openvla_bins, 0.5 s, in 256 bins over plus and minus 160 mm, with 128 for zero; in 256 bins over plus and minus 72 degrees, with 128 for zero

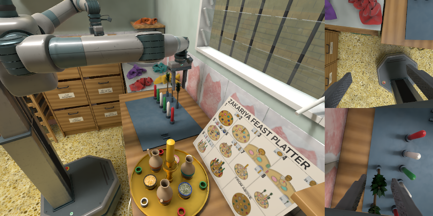R 100 -129 999, 0 82 57, -93 21 -30, 58. L -400 -366 1064, 0 82 57, 51 49 -70, 128. Base. Camera 633, 0 -82 -57

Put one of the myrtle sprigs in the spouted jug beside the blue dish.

128 131 131 128 128 128 115 128 128 128 128 128 128 255 128 128 128
